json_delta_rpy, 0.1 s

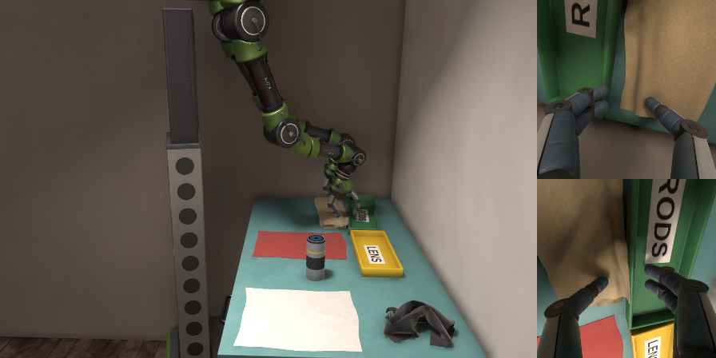R 501 -67 846, 22 -5 -97, 94 -25 23, 50, tips 0 -34 145, 12 33 147, -12 33 147. L 551 148 846, 22 -6 -97, -94 25 -23, 50, tips 0 34 146, 12 -33 147, -12 -33 147. Base. Camera -136 -1674 1491, 19 94 -28, 98 -20 -1

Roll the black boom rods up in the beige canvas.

{"right": {"position": {"x": 0.5, "y": -0.9, "z": -1.4}, "grip": 0.40}, "left": {"position": {"x": 0.8, "y": 0.2, "z": -0.5}}}
